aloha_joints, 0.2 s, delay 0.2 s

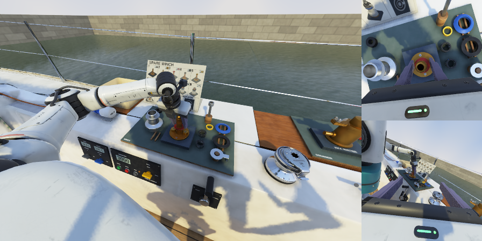R joints -33 30 69 129 -40 88 -64, 258 -301 275, 49 87 -7, 86 -46 21, 128. L joints 71 59 -68 112 -114 87 56, 514 293 92, 35 4 -93, 12 -99 0, 52. Torso joints 306. Base. Head 33 40. Camera 141 46 494, 64 41 -65, 54 -84 0
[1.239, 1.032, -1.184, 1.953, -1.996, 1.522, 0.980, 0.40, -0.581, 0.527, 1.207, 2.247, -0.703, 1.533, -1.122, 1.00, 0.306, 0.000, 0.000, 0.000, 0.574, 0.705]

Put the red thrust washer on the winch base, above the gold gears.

[1.203, 1.033, -1.200, 1.949, -2.029, 1.482, 0.985, 0.36, -0.581, 0.527, 1.207, 2.247, -0.703, 1.532, -1.122, 1.00, 0.306, 0.000, 0.000, 0.000, 0.572, 0.705]
